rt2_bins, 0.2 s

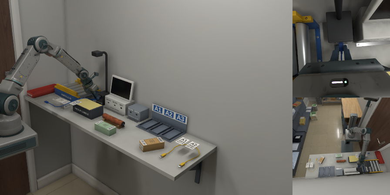R 707 93 61, 49 -1 -87, 10 -99 7, 15. Base. Camera -459 -1614 913, 64 67 -38, 73 -68 5

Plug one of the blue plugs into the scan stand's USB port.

0 128 128 128 128 128 128 178 128 128 128
